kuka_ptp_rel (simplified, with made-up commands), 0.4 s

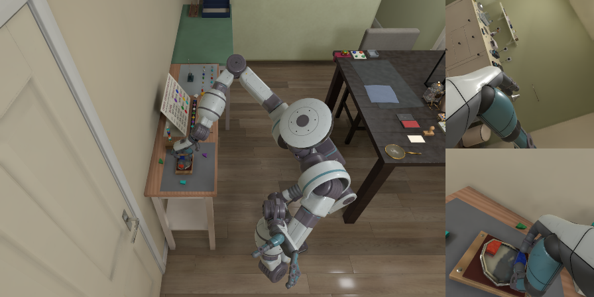R joints -8 128 32 120 60 -56 94, 735 -321 32, 4 -1 -100, 94 -35 4, 14, tips 25 34 134, 26 80 136, 9 56 79. L joints 76 24 9 142 -53 -99 103, 523 553 419, 77 62 17, 61 -79 11, 119, tips 21 13 152, 30 -130 154, 6 -130 154. Torso joints 291. Base. Camera 768 844 1434, -16 -63 -76, -97 25 -1

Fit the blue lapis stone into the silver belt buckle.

R: GRIP(15.1)
R: SET_thumb({thumb_x 0.1, thumb_y -9.0, thumb_z 3.2})
R: SET_index({index_x -1.8, index_y 9.7, index_z 3.8})
L: PTP_REL {A1 -0.03, A2 0.00, A3 0.05, A4 -0.02, A5 0.04, A6 0.03, A7 0.03}
